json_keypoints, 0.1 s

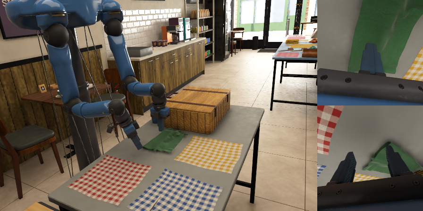R 460 -171 869, 22 28 -93, -71 71 5, 62. L 493 9 872, 0 0 -100, 100 0 0, 0. Base. Camera 1115 -1030 1451, -49 80 -34, 87 49 -7
{"right": {"points": [434.0, -204.8, 981.3, 489.4, -200.0, 867.3, 431.6, -142.1, 871.1]}, "left": {"points": [493.1, 8.8, 992.3, 503.3, 9.3, 872.4, 483.3, 9.3, 872.3]}, "base": [0.0, 0.0, 0.000]}

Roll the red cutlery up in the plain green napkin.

{"right": {"points": [443.4, -208.5, 974.1, 501.0, -193.7, 861.5, 433.1, -142.2, 865.8]}, "base": [0.0, -0.2, 0.000]}
